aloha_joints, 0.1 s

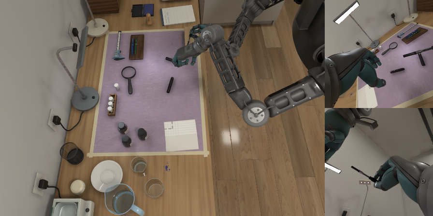R joints 26 30 -65 109 -89 -84 103, 538 -119 255, 98 -22 -1, -2 -17 98, 8, tips 15 32 125, 24 55 126, 6 55 126, -10 41 59. L joints 59 20 -51 102 30 -100 53, 582 52 242, 0 0 -100, -100 0 0, 48, tips 14 -15 125, 24 -78 125, 6 -78 125, -10 -40 66. Torso joints 375. Base. Camera 624 813 1243, 6 -47 -88, -100 0 -7
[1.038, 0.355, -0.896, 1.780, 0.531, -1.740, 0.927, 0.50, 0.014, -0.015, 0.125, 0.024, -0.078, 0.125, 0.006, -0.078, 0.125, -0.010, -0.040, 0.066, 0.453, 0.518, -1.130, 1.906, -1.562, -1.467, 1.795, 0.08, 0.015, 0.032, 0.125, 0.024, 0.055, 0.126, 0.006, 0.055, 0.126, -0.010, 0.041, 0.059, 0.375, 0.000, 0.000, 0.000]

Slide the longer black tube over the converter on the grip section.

[1.035, 0.358, -0.897, 1.771, 0.536, -1.719, 0.909, 0.51, 0.015, -0.015, 0.125, 0.024, -0.078, 0.125, 0.006, -0.079, 0.125, -0.010, -0.040, 0.067, 0.443, 0.524, -1.130, 1.919, -1.568, -1.477, 1.784, 0.00, 0.016, 0.040, 0.123, 0.023, 0.051, 0.125, 0.006, 0.052, 0.124, -0.010, 0.041, 0.060, 0.375, 0.000, 0.000, 0.000]
